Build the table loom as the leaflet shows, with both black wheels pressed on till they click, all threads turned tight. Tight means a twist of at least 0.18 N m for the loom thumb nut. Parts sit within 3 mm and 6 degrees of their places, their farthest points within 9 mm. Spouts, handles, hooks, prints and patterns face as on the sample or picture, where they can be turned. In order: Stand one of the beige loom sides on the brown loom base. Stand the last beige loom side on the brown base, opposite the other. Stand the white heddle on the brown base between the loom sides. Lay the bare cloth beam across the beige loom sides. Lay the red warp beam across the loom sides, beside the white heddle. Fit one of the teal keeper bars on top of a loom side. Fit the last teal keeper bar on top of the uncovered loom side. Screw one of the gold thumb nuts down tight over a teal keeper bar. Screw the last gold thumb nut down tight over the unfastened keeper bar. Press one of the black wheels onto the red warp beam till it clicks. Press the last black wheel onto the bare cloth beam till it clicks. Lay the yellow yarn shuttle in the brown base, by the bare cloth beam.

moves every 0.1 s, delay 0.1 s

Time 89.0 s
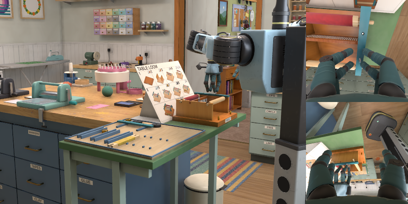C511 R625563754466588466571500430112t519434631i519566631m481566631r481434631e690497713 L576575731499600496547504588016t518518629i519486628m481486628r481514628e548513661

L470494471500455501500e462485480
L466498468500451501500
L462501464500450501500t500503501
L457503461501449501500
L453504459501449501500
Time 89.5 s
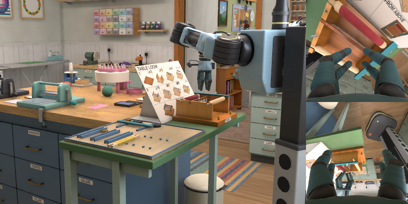C511 R625563754466588466571500430112t519434631i519566631m481566631r481434631e690497714 L563571720499600497487502599027t518522631i519479631m481479631r481521631e531505652

L450505459500449501500
L447505459500449500500
L444506460500449500500
L441507461500449500500e471497455
L439508462500450501500
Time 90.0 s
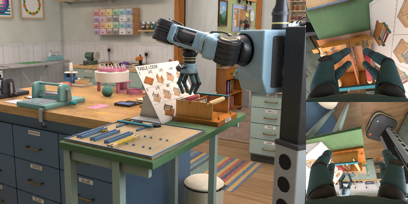C511 R625563754466588466571500430112t519434631i519566631m481566631r481434631e690497714 L542573704500600499423501564028t518522631i519478631m481478631r481522631e513503634

L437508463500450501500
L437508464500452501500
L436508466500453500500
L435509467500454500500
L435509468500454500500
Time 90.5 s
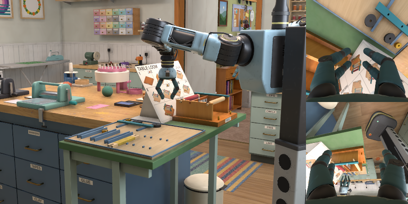C511 R625563754466588466571500430112t519434631i519566631m481566631r481434631e690497714 L513577688500600500400500490028t518522631i519478631m481478631r481522631e502505612

L438509470500454501500
L444510473500453501500
L450512476500455501500
L455517478500464500500
L462523481500475500500
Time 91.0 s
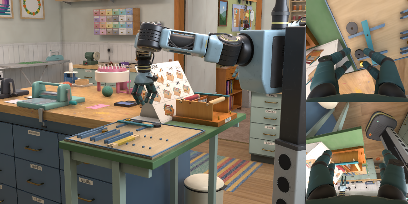C511 R625563753466588466571500430112t519434631i519566631m481566631r481434631e690497714 L488582676501600500429501430028t518522631i519478631m481478631r481522631e500509602

L473528486500484501500
L485530492500490501500
L494525496500494501500
L499518498500496501500
hold
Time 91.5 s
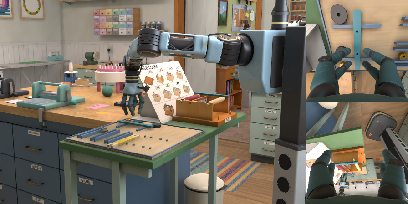C511 R625563754466588466571500430112t519434631i519566631m481566631r481434631e690497714 L478593672501600500444501417028t518522631i519478631m481478631r481522631e499513602

L501504499
L501501499501500500500
hold
hold
hold
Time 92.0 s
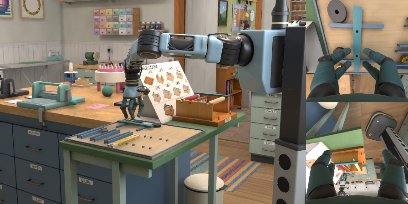C511 R625563754466588466571500430112t519434631i519566631m481566631r481434631e690497714 L478595672500600501446501416028t518522631i519478631m481478631r481522631e499514602

hold
L501499500
L502499501
hold
L502499500
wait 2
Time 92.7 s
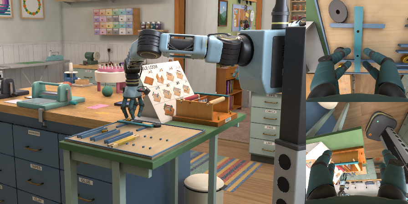C511 R625563754466588466571500430112t519434631i519566631m481566631r481434631e690497714 L479595672500600501446501416028t518522631i519478631m481478631r481522631e499514603

L501504498
L501510498
L501516498500501500500
L501519498
L501518499
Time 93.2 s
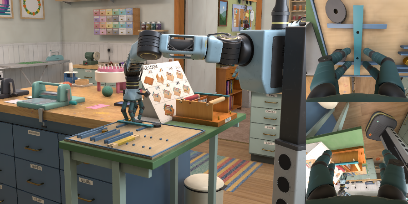C511 R625563754466588466571500430112t519434631i519566631m481566631r481434631e690497714 L479599672501600501446501416028t518522631i519478631m481478631r481522631e499515603

L500514499t500495500i500505500m500506500r500495500
L500509499
Lt500495500i500505500m500506500r500495500
Lt500495500i500505500m500506500r500495500
L501500499t500495500i500505500m500501500r500498500
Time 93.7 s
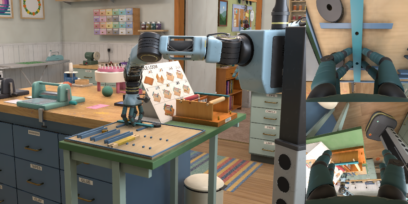C511 R625563754466588466571500430112t519434631i519566631m481566631r481434631e690497714 L479604672501600501445501416018t518517631i519483631m481484632r481517631e500517605

Lt500492497i500512496m500512495r500488496
Lt500478488i500533480m500534479r500466480
Lt500466477i500547460m500548460r500453461
Lt500464474i500550453m500550453r500451454
Lm500549453
Li500549453r500452455
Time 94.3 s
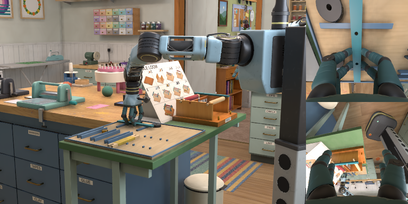C511 R625563754466588466571500430112t519434631i519566631m481566631r481434631e690497714 L479604672501600501445501416012t518514630i519485631m481486631r481514630e500517605

Lr500452456
Lt500466476
L502496499500502501500
L503490498500507501500
L509484497500512500500
L517480494500517500500e499497485
L524480492499524500500e499500482
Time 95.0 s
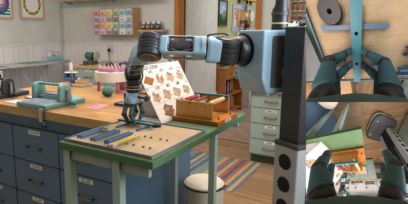C511 R625563754466588466571500430112t519434631i519566631m481566631r481434631e690497714 L479602672500600501440501420012t518513630i519485631m481486631r481514630e499516603

L527482491499534501500e499501485
L529483491499542501500e500497484
L532482490499547500500
L536482489499549500500
L540481490499549500500
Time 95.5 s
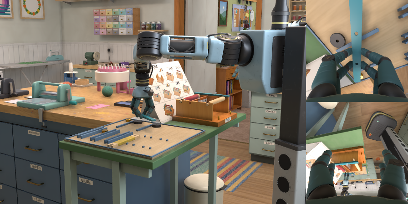C511 R625563754466588466571500430112t519434631i519566631m481566631r481434631e690497714 L491594668499600500409499459012t518513630i519485631m481486631r481514630e499515595

L542481492499549500500
L543480495499549500500
L544481499498549500500
L544482504498549500500e500490512
L543482509498549500500e500488519
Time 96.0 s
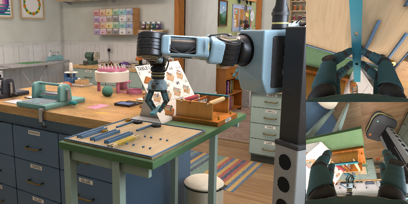C511 R625563753466588466571500430112t519434631i519566631m481566631r481434631e690497714 L510585666498600500407498537012t518513630i519485631m481486631r481514630e499513592

L543483513498549499500e501487526
L544484518498549499500e503486534
L544485523499549499500
L544485527499550499500
L543485531499549499500
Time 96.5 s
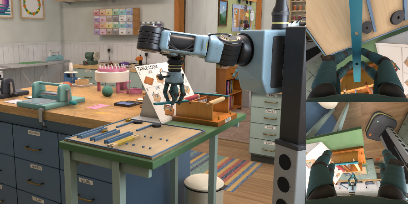C511 R625563754466588466571500430112t519434631i519566631m481566631r481434631e690497714 L528578673497600499455500589012t518513630i519485631m481486631r481514630e501508606

L542486533498549499500
L540488532499549499500
L535490528499548499500
L529492523499544499500e515494532
L524496519499536500500
